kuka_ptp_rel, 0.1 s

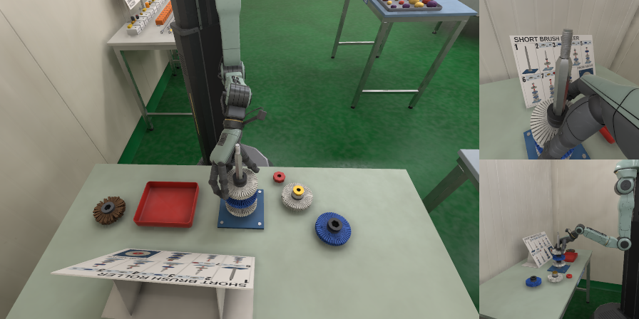R joints 30 -8 123 -15 -71 63, 488 -261 165, 50 6 -87, 12 -99 0, 115, tips 19 -14 147, 31 125 149, 9 126 150, -13 49 76. Torso joints 662. Base. Camera 867 -500 783, -55 36 -75, 58 81 -4

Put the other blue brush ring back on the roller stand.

PTP_REL {A1 0.07, A2 -0.02, A3 0.18, A4 0.06, A5 -0.14, A6 -0.10}
